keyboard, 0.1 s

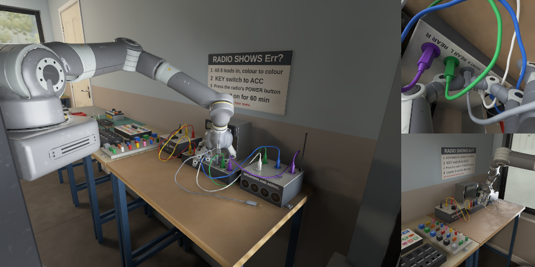R 75 395 880, -1 93 36, -99 -5 12, 6, tips 0 -17 157, 30 95 176, 0 13 160, -30 95 176. Base. Camera 1323, 0 29 96, 100 -1 0

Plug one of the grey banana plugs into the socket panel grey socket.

> f4 x6
